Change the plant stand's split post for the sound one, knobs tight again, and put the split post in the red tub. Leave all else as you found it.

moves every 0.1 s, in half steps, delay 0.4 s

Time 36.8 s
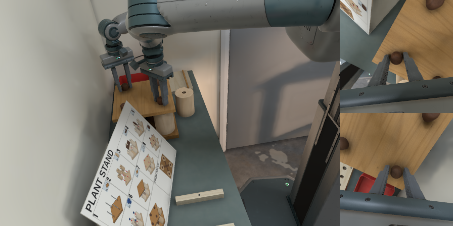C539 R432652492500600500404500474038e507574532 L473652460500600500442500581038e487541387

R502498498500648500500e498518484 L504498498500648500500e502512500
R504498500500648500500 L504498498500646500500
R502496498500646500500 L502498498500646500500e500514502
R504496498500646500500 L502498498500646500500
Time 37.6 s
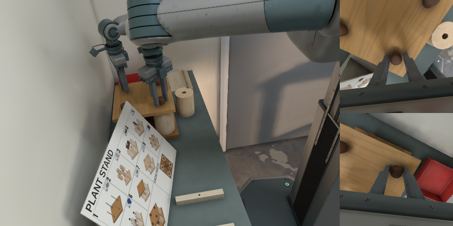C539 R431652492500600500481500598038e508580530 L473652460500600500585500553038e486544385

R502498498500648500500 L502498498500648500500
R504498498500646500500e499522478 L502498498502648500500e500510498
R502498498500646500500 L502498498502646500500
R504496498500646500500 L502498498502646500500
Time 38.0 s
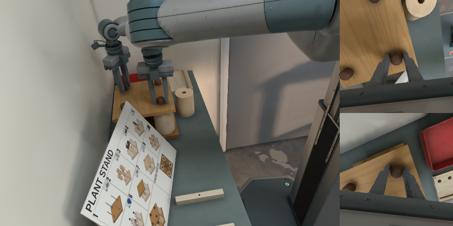C539 R431652492500600500559500581038e509584527 L473652460500600500597499474038e486545385

R504496498500648500500 L504498498500648502500e500510504
R504496498500634500462 L504498498500632502462
R502498498502558500500 L504496498500558502500
R504498500502468500500e492486501 L502496498500468500500e500500504
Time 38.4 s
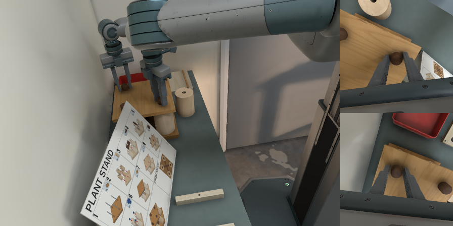C539 R431652492500600500599500513038e510588525 L473652460501600500547500412038e486546384

R504498498500396500500 L502496498500396500500
R504498500500364500500 L502496500500364500500e502496504
R502498500500354500500 L502496500500354500500
R502498500500354500500 L502496500500354500500e501498506
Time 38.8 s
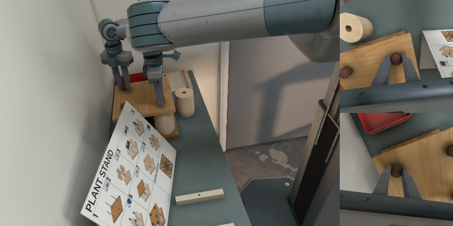C539 R431652492500600500595500469029e511591523 L473652460500600500504500400028e486547384

R502498498500352500500 L502496498500352500500
R502498498500352500500e489474511 L502496498500352500500e500494504
R502498498500352500500 L502496498500352500500
R502498498500352500500 L504496498500354500500e501496508
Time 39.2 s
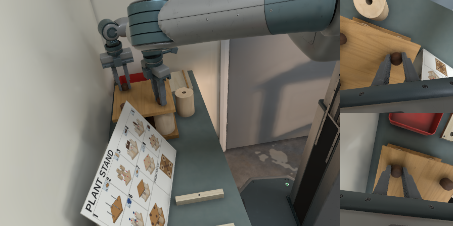C539 R432652492500600500590500544029e510586526 L473652460500600500573500431028e486546385

R500498498500354500500 L504496498500354500500
R500498498498352500500 L504496498500352500500e501494508
R500498498498352500500 L504496498500352500500
R500498496498352500500 L504496498500352500500
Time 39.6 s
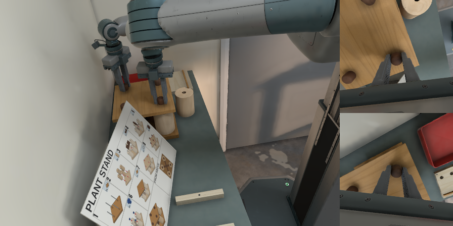C539 R432652492500600501529499596029e509582529 L473652460500600500600500506028e486545385

R500498496498354502500 L504496498500352500500e501494510
R502498496498354502500 L504496498500352500500
R502498496498352500500 L504496498500352500500
R502498496500352500500e490478501 L504496500500352500500e505492511
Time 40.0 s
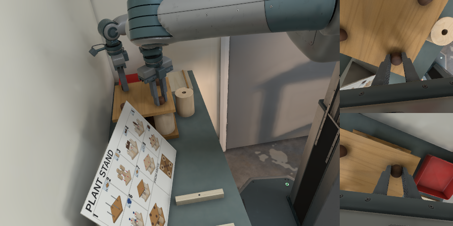C539 R432652492500600500450500587029e508579530 L473652460500600500564500577028e486544385

R502498496500352500500 L504496500500354500500
R501498494500352500500 L504496500500354500500
R501498494500352500500 L504496500500354500500e503490512
R503498494500360500500 L504496500500360500500
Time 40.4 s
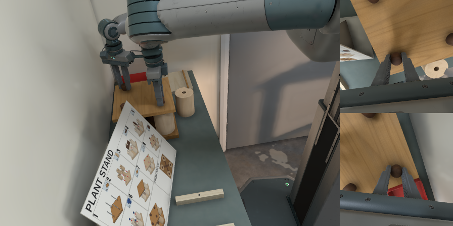C539 R431651492500600500403500523029e507576532 L473652460500600500487500599028e486542386

R503498494500398500500 L504496500500398500500
R503498496500442500500 L504496500500442500500
hold
hold
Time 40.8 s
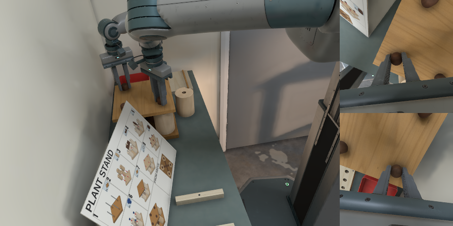C539 R431651492500600500417500445029e506572532 L473652460500600500419500559028e487540388

hold
hold
R503498496500546500510 L504496500500546498510
R503498496500592500509 L504496500500592498500e500514500
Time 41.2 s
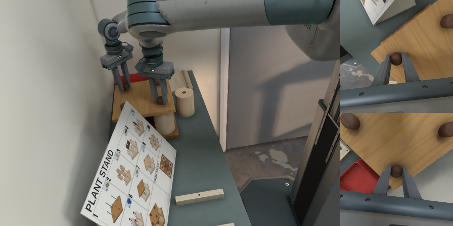C539 R431651492500600500433500426029e506571533 L473652460499600500407499537028e487539388

R503498496500630500500e499516490 L502498498500630500500
R502498498500642500500 L500500496500642500500
R502496498500646500500 L502498496500646500500
R502496498500648500500 L502498496500646500500e499518494
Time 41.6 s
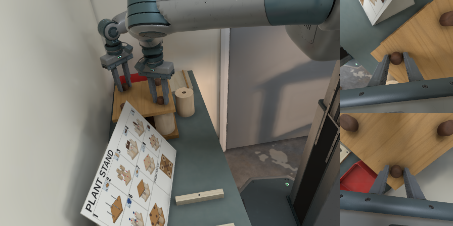C539 R431652492500600500421500439038e506572532 L473652460500600500415500553038e487540388

R504498498500648500500 L502498498500648500500
R504498498500648500500 L502498498500648500500e500514502
R502498500500648500500 L504498498500648500500
R502498500500648500500e500516484 L504498498500648500500e498512498
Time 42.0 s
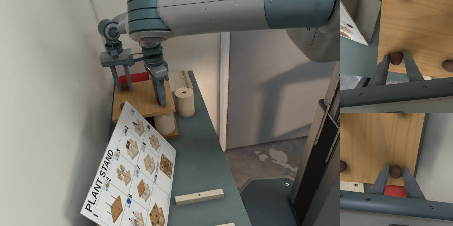C539 R431652492500600500401500514038e507575532 L473652460500600500479500598038e486542386

R502496500500646500500 L504498498500646500500
R502496498500646500500 L502498498500646500500e502508498
R504498498500646500500 L502498498500646500500
R504498498500648500500 L502498498500648500500
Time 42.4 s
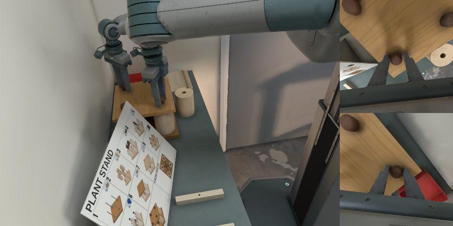C539 R431652492500600500443500582038e508579531 L473652460500600500557500582038e486544386

R504496498500648500500 L502498498500648500500e502510496
R504498498500648500500 L502498498502648500500
R504498498500648500500e499520478 L502498498502648500500e498506500
R502498498500648500500 L502498498502648500500
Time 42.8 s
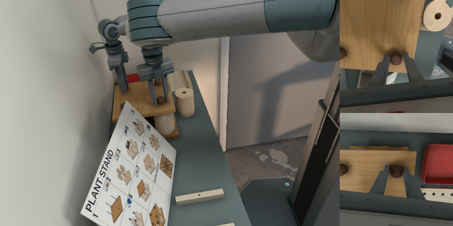C539 R431651492500600500521500598038e509582529 L473652460500600500599500515038e486545385

R502498498500646500500 L502498498500648502500
R502496498500646500500 L502498498500646502500e500510504
R504498498500646500500 L504498498500646502500
R504498498500632500462e499522476 L504498498500632500461
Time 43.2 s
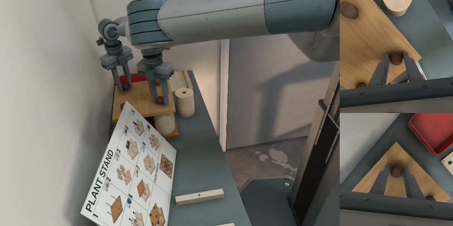C539 R431652492500600500586500551038e510586527 L473652460501600500578499437038e486546385

R504498498500558500500 L504496498500556500500
R502498500502468500500 L502498498500468500500e502502502
R504496498502396500500 L502498498500396500500
R504496498500364500500 L502498500500366500500e502496504
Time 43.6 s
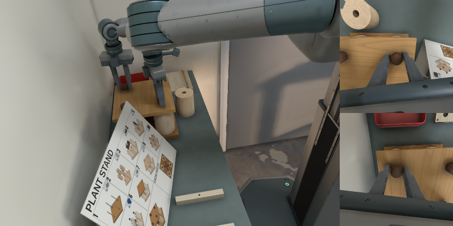C539 R431652492500600499596500473036e511591523 L473652460500600500509500400029e486547384

R502496498500356500500 L502498500500356500500
R502496498500354500500 L502498498500354500500e501496506
R502496498500352500500 L502498498500352500500
R502496498500352500500 L502498498500352500500e501496506
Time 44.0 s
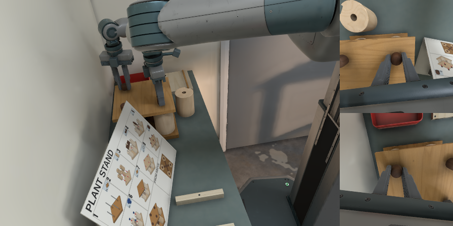C539 R431652492500600500600500505029e510588525 L473652460500600500540500408028e486547384

R502496498500352500500 L502498498500352500500
R502496498500352500500e491470509 L502498498500352500500
R502496498500352500500 L504498498500352500500
R502496498500352500500 L504498498500352500500e501496510
